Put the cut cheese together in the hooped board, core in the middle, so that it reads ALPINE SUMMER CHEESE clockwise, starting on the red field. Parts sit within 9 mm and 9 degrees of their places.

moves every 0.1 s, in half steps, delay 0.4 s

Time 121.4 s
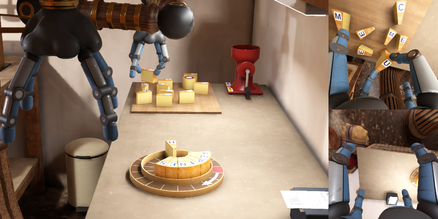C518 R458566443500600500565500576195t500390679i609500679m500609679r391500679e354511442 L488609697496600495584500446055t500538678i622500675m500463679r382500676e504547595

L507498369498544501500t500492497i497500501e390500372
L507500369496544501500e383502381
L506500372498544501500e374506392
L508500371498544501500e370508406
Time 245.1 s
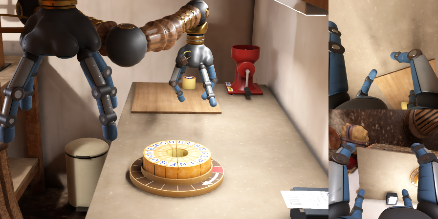C518 R458565443500600500565500576195t500390679i609500679m500609679r391500679e354511442 L527616652500600499408500462064t500542679i643500660m500458679r354500658e480555558

L501498626e559498601
L501498626502498499500
L501498624
L501498624501496497500
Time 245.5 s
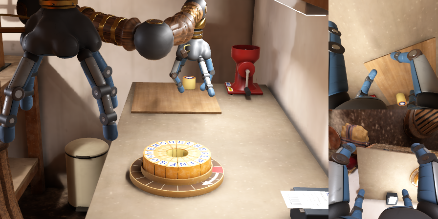C518 R458565443500600500565500576195t500390679i609500679m500609679r391500679e354511442 L528616677499600499408499460064t500542679i643500660m500458679r354500658e496555580

L501498624e531492608
L501498624
L503498623502498499500
L501500624
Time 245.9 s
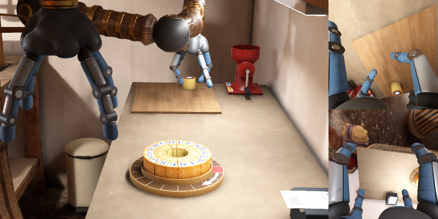C518 R458565443500600500565500576195t500390679i609500679m500609679r391500679e354511442 L529616705499600499409499459064t500542679i643500660m500458679r354500658e507555605

L502500621501498497500e504494614
L501506611501498497500e498492602
L500514595
L501522561503498497500
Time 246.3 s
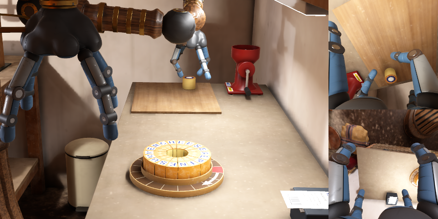C518 R458565443500600500565500576195t500390679i609500679m500609679r391500679e354511442 L530616737499600499409498458064t500542679i643500660m500458679r354500658e511554632

L501524529
L503516508
L498504501502500499500
hold
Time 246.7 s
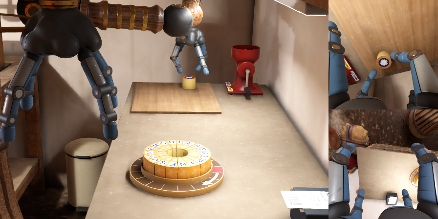C518 R458565443500600500565500576195t500390679i609500679m500609679r391500679e354511441 L530620754499600499410499456064t500542679i643500660m500458679r354500658e510553653

hold
hold
hold
L497496497
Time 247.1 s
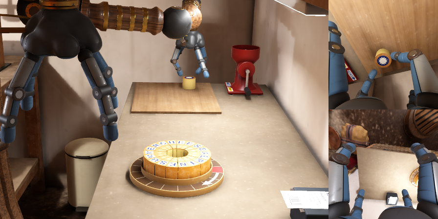C518 R458566443500600500565500576195t500390679i609500679m500609679r391500679e354511441 L531622755500600500410500456064t500542679i643500660m500458679r354500658e510555654

L496496495
hold
hold
hold
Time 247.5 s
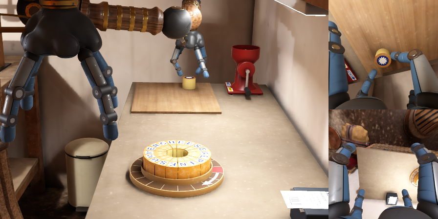C518 R458565443500600500565500576195t500390679i609500679m500609679r391500679e354511442 L531622755500600500410500456064t500542679i643500660m500458679r354500658e510555654

L498510501
L500522500
L500526500
L497524499
L496516499e500506500
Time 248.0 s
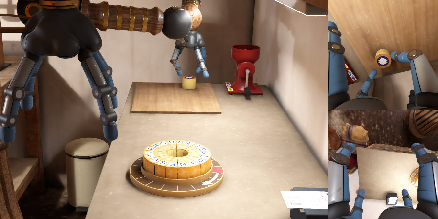C518 R458565443500600500565500576195t500390679i609500679m500609679r391500679e354511442 L531622755500600500410500456064t500542679i643500660m500458679r354500658e510555653

L497508499e501500496
L498502501
hold
hold
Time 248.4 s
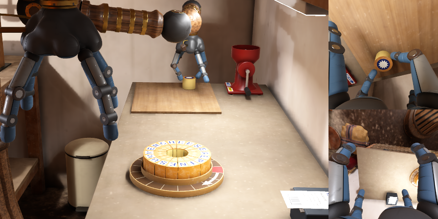C518 R458565443500600500565500576195t500390679i609500679m500609679r391500679e354511442 L531628755500600500410500456064t500542679i643500660m500458679r354500658e510558653

hold
Lt500495500i503500497m500505500
hold
Lt500495500m500505500
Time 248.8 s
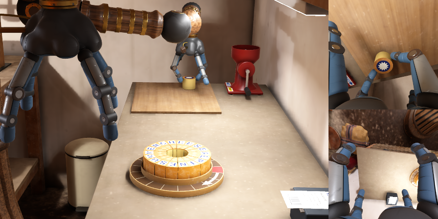C518 R458565443500600500565500576195t500390679i609500679m500609679r391500679e354511442 L531629755500600500410500456064t500542679i643500660m500458679r354500658e510558653

Lt500495500i503500497m500506500
Lt500495500m500506500
Lt500498499m500503499
Lt500495497i501500499m500508496r503500503
Lt500492496i497500502m500512494r508500506
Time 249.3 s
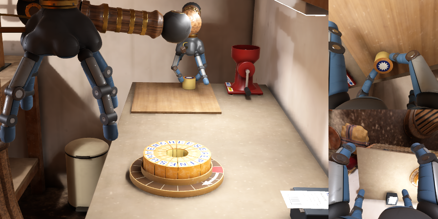C518 R458565443500600500565500576195t500390679i609500679m500609679r391500679e354511442 L531629755500600500410500456053t500536679i643500661m500464680r354500658e510558653

L497488499i493500505
L496472499t500491497i493500505m500512495r508500506
L496450499i496500503r508500506
L497426499i499500500r508500505
L498418494i501500499r508500505e504456494
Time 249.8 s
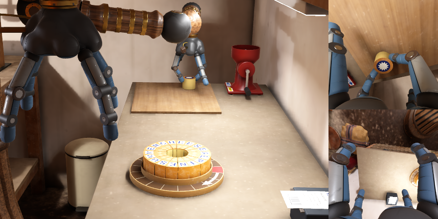C518 R458565443500600500565500576195t500390679i609500679m500609679r391500679e354511442 L531628755500600500410500456051t500536679i635500667m500465679r361500663e510558653

L495428485r508500505
L493452460i503500498r508500505
L491478427500502500500r509500505
L490494398500504500500r508500504e505506395
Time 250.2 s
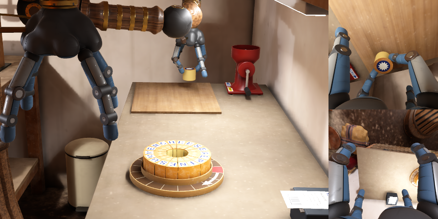C518 R458565443500600500565500576195t500390679i609500679m500609679r391500679e354511442 L531615754500600500410500456051t500535679i626500673m500465679r371500669e511551653

L486498380e500508380
L483498373499504503500t500491496r504500502e492510374
L483498373e484514375
L486498374498504501500e477510379
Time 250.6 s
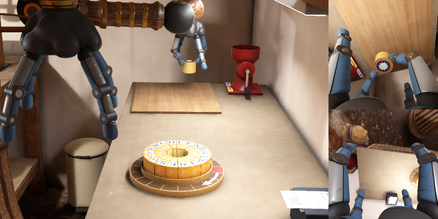C518 R458565443500600500565500576195t500390679i609500679m500609679r391500679e354511442 L530609739501600501409501458051t500535679i625500674m500465679r380500675e512549637

L484500375e469512382
L485498372499504503500e461508382
L485498372499504503500e454504378
L485498372
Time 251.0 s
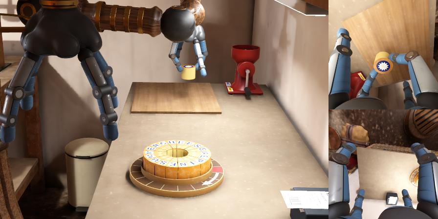C518 R458566443500600500565500576195t500390679i609500679m500609679r391500679e354511442 L527609711501600501408501460050t500535679i625500673m500465679r384500677e509551610

L485498372499504503500
L485496372
L484498375498504501500e422484391
L484498375e414454393
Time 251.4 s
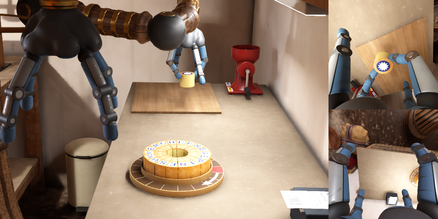C518 R458566443500600500565500576195t500390679i609500679m500609679r391500679e354512442 L524609683501600501407501462050t500535679i625500673m500465679r384500677e499553584

L485498372498504501500e409468402
L485498372e406492413
L486498374499504503500
L486498376498504501500
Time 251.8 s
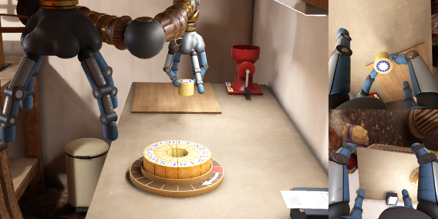C518 R458565443500600500565500576195t500390679i609500679m500609679r391500679e354510441 L521608655501600501406501465050t500535679i625500673m500465679r384500677e482549560

L487498378498504501500
L486498376498504501500e403502448
L486498376498504501500e405496455
L486498376498504501500e405498460
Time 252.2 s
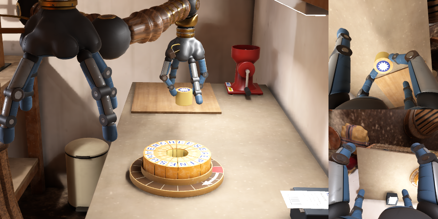C518 R458566442500600500565500576195t500390679i609500679m500609679r391500679e354511442 L518608626500600501405501467050t500535679i625500673m500465679r384500677e460549541

L486498376498504501500e412500468
L488498375498504501500e418504476
L489498377498504501500e424502481
L487500378e430500485
